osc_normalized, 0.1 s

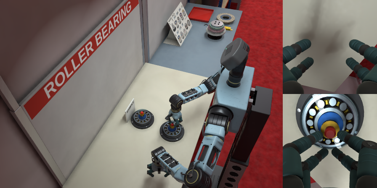R 350 -21 92, 0 0 -100, 91 -41 0, 23, tips 18 -19 130, 19 20 131, -19 11 131, -19 -11 130. L 318 367 83, 0 0 -100, -93 -37 0, 59, tips 19 38 120, 19 -38 120, -19 -38 120, -19 38 120. Base. Camera 72 1011 1499, 31 -62 -72, -92 -40 -5

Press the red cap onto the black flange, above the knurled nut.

[-0.002, -0.001, 0.055, 0.000, 0.000, 0.000, 0.23, 0.006, 0.022, 0.006, 0.000, -0.018, 0.006, 0.000, 0.005, 0.007, 0.000, -0.006, 0.006, 0.000, 0.000, 0.000, 0.000, 0.000, 0.000, -0.07, 0.000, 0.000, 0.000, 0.000, 0.000, 0.000, 0.000, 0.000, 0.000, 0.000, 0.000, 0.000, 0.000, 0.000, 0.000]
